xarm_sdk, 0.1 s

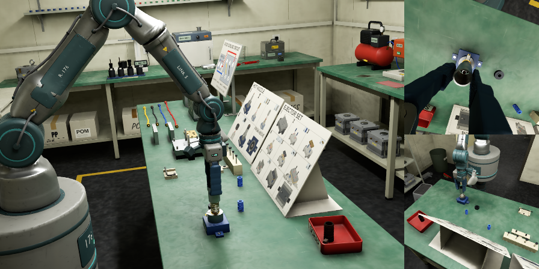R 522 137 132, -1 0 -100, -13 99 0, 34. Base. Camera 475 -1077 684, 2 95 -30, 100 -4 -7
arm.set_servo_cartesian([522.5, 137.3, 131.8, 179.9, -0.4, -172.5])
arm.set_gripper_position(318)
base.move(0.0, 0.0, 0.0)

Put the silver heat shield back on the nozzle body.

arm.set_servo_cartesian([523.0, 137.5, 129.6, 179.9, -0.3, -172.5])
arm.set_gripper_position(206)
base.move(0.2, 0.0, 0.0)
